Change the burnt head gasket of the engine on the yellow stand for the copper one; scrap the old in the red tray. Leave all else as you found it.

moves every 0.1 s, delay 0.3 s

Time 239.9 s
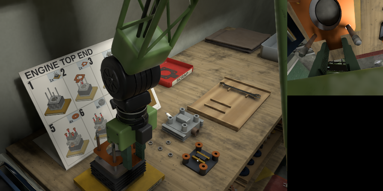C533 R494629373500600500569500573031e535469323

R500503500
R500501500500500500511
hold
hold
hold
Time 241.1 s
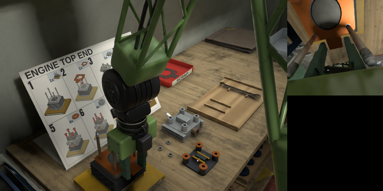C533 R494634373500600500569500573042e531471327

R516481506
R527490515
R535496524
R537502532
R534506537
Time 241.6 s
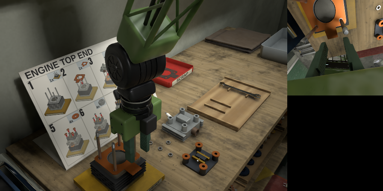C533 R498621374500600500569500573038e541467318

R531509541
R528510544
R524510545
R521511547501499499500
R519512548
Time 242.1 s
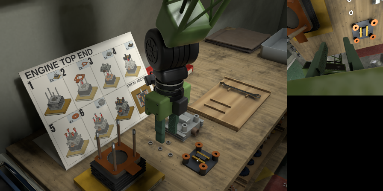C533 R516622392499600499569501573038e546468327

R517513549
R514513549
R512514548
R510514544
R507514538
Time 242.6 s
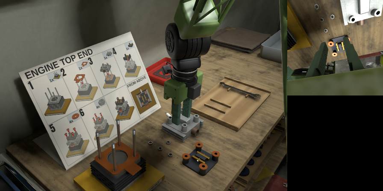C533 R528628417500600500568500573038e548475348

R504512527
R502510516
R500505507
hold
hold
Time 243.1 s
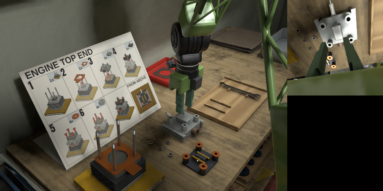C533 R532635439500600499568500573038e548483366

hold
R501508500
R501516500
R500523500
R500524499
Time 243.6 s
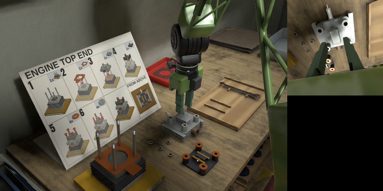C533 R532636441500600500568500573038e548484368

R500520500
R500514500
R500506500
R500502500
hold
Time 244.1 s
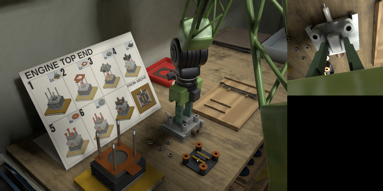C533 R533647440500600500568500573038e547489375

R500500500500500500462
hold
hold
hold
hold
hold
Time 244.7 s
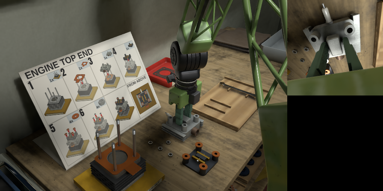C533 R533649440500600500568500573031e546490377

hold
hold
R500493500
R500484500
R499471498
R498460497
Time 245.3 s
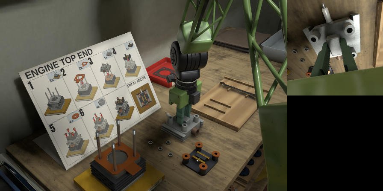C533 R533649440500600500568500573026e546490377

R494452493
R490449490
R486450484
R483453479
R478457475
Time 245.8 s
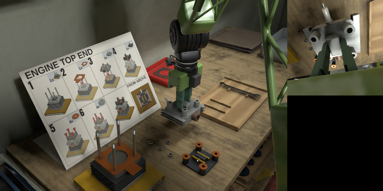C533 R531630438500600500568500573026e548483364

R474462471
R470468467
R468473464
R467478462
R466482461
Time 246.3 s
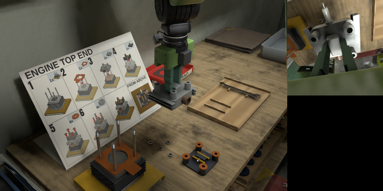C533 R519607425500600500568499573026e548472341

R465487460
R465491460
R465496459499501501500
R465500460
R469504465500500500500
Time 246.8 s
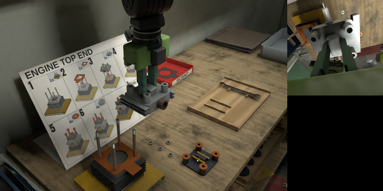C533 R501598404500600501568499573026e546467323

R475507471500500500500
R483508481
R491508489
R496505495
hold
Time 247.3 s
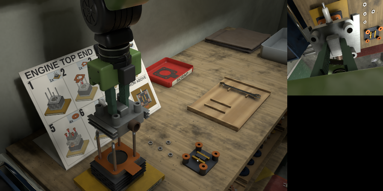C533 R485600385500600500569500572026e542466314

hold
hold
R500499501
R500501501
R500503500
R500503499
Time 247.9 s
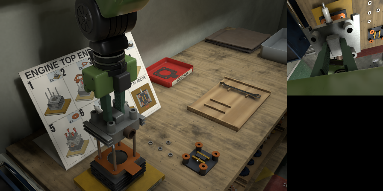C533 R484602383500600500569500572026e541466314

R500503500
R500503500
R500502500
hold
hold
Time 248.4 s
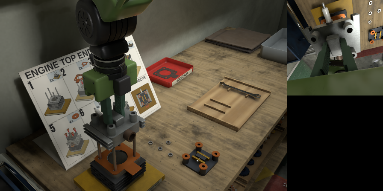C533 R483605384500600500569500572026e540466315

hold
R500505500
R500514500
R500521500
R500523500
R500524500
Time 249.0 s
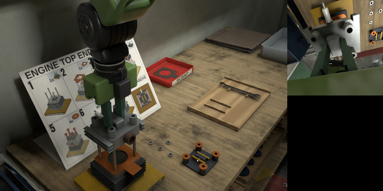C533 R483607384500600500569500572026e539467317

R500524500
R500520500
R500515500
R500509500
R500505500
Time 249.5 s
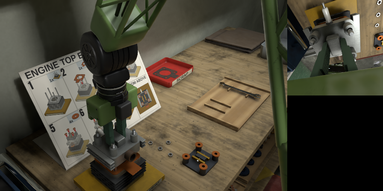C533 R483621384500600500569500572026e532470325

R500501499
R500501499500500500512
hold
hold
hold
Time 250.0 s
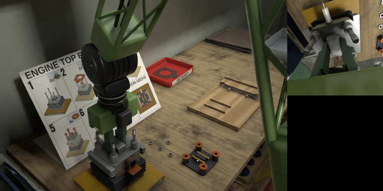C533 R483626384500600500569500572026e529471328

hold
hold
R500492500
R500484500
R501476500
R500471501
